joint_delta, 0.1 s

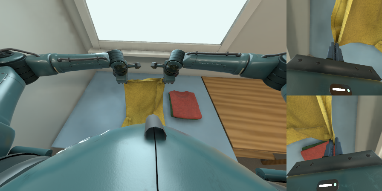R joints 89 28 -101 95 64 -67 -21, 555 -86 211, 43 5 -90, 90 8 43, 7. L joints 84 39 -95 103 59 -75 -15, 535 154 210, 43 4 -90, -90 -7 -43, 2. Torso joints 494. Base. Head 5 52. Camera 104 7 615, 61 5 -79, 9 -100 0

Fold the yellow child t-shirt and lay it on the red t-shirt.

R477461505393515533434501 L482466501404502537452498 B500500500
